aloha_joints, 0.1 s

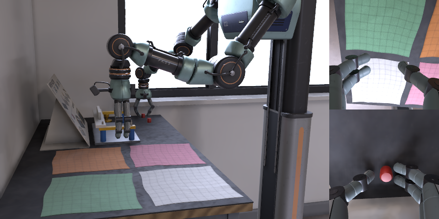R joints 22 47 23 49 -64 -48, 346 -694 21, -1 0 -100, 100 -1 0, 31, tips 0 -24 146, 12 23 146, -12 24 147. L joints 29 0 79 0 -108 93, 566 236 177, 1 0 -100, 5 -100 0, 45, tips 0 32 145, 12 -31 147, -12 -30 146. Torso joints 856. Base. Camera 656 1197 426, -22 -96 -19, -98 22 1
[0.510, 0.000, 1.385, 0.001, -1.886, 1.619, 0.36, 0.000, 0.032, 0.145, 0.012, -0.031, 0.147, -0.012, -0.030, 0.146, 0.376, 0.819, 0.407, 0.853, -1.117, -0.831, 0.24, 0.000, -0.024, 0.146, 0.012, 0.023, 0.146, -0.012, 0.024, 0.147, 0.856, 0.000, 0.000, 0.000]

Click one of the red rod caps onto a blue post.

[0.510, 0.000, 1.385, 0.001, -1.886, 1.619, 0.36, 0.000, 0.032, 0.145, 0.012, -0.031, 0.146, -0.012, -0.030, 0.146, 0.375, 0.819, 0.407, 0.853, -1.117, -0.831, 0.17, 0.000, -0.020, 0.145, 0.012, 0.018, 0.146, -0.012, 0.019, 0.147, 0.856, 0.000, 0.000, 0.000]
